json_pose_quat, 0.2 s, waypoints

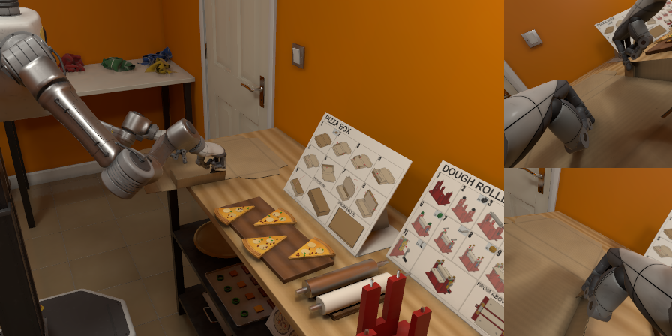R 598 -152 44, 7 21 -98, 99 7 8, 0, tips 23 48 87, 18 53 135, 6 47 80, -11 43 71. L 548 31 15, 30 -26 -92, -91 22 -36, 0, tips 23 -48 86, 19 -52 135, 7 -47 80, -11 -43 71. Base. Camera 82 -1601 810, 38 81 -44, 91 -42 0
{"right": {"position": [0.598, -0.152, 0.044], "rotation": [0.047, -0.676, -0.729, -0.101], "gripper": 0.000, "thumb": [0.023, 0.048, 0.087], "index": [0.018, 0.053, 0.135], "middle": [0.006, 0.047, 0.080], "ring": [-0.011, 0.043, 0.071]}, "left": {"position": [0.548, 0.031, 0.015], "rotation": [0.040, -0.591, 0.781, -0.198], "gripper": 0.000, "thumb": [0.023, -0.048, 0.086], "index": [0.019, -0.052, 0.135], "middle": [0.007, -0.047, 0.080], "ring": [-0.011, -0.043, 0.071]}, "base": [0.000, 0.000, 0.000]}

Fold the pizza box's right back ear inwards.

{"right": {"position": [0.596, -0.157, 0.042], "rotation": [0.051, -0.670, -0.733, -0.105], "thumb": [0.022, 0.048, 0.087], "index": [0.018, 0.050, 0.134], "middle": [0.007, 0.047, 0.080]}, "left": {"position": [0.548, 0.031, 0.007], "rotation": [0.038, -0.592, 0.781, -0.193], "thumb": [0.023, -0.048, 0.087], "index": [0.018, -0.051, 0.134]}}
